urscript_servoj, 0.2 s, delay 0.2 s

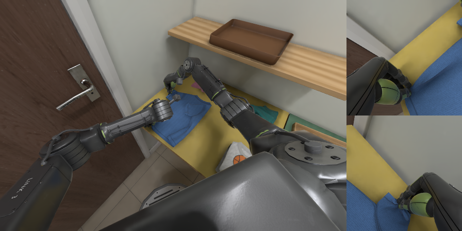R joints 47 26 -27 62 59 -69 -36, 622 -236 39, 0 0 -100, 73 68 0, 0, tips 15 46 125, 22 53 126, 2 49 126, -13 47 121, -28 49 109. L joints 62 -2 -88 84 27 -102 107, 462 -71 30, -1 0 -100, -90 -43 1, 0, tips 14 -40 125, 21 -54 126, 3 -52 126, -12 -47 122, -28 -49 109. Torso joints 368. Base. Head -23 54. Camera 91 -30 587, 54 -23 -81, -39 -92 0
servoj([0.8245, 0.4599, -0.4798, 1.0834, 1.0287, -1.2025, -0.6315]) # right
rq_move(255) # right
set_thumb([0.015, 0.046, 0.125]) # right
set_index([0.022, 0.053, 0.126]) # right
set_middle([0.002, 0.049, 0.126]) # right
set_ring([-0.013, 0.047, 0.121]) # right
set_little([-0.028, 0.049, 0.109]) # right
servoj([1.0795, -0.0317, -1.5325, 1.4652, 0.4715, -1.7843, 1.8692]) # left
rq_move(255) # left
set_thumb([0.014, -0.040, 0.125]) # left
set_index([0.021, -0.054, 0.126]) # left
set_middle([0.003, -0.052, 0.126]) # left
set_ring([-0.012, -0.047, 0.122]) # left
set_little([-0.028, -0.049, 0.109]) # left
set_torso([0.368])
set_base([0.000, 0.000, 0.0000])
set_head([-0.3970, 0.9437])

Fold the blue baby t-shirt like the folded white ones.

servoj([0.7959, 0.4984, -0.4669, 1.1730, 1.0260, -1.2254, -0.5818]) # right
set_thumb([0.020, 0.081, 0.107]) # right
set_index([0.019, 0.033, 0.117]) # right
set_middle([0.005, 0.038, 0.120]) # right
set_ring([-0.013, 0.048, 0.122]) # right
servoj([1.0812, -0.0369, -1.5289, 1.4758, 0.4733, -1.8001, 1.8731]) # left
set_thumb([0.017, -0.059, 0.119]) # left
set_index([0.020, -0.043, 0.122]) # left
set_middle([0.004, -0.045, 0.123]) # left
set_head([-0.3987, 0.9437])
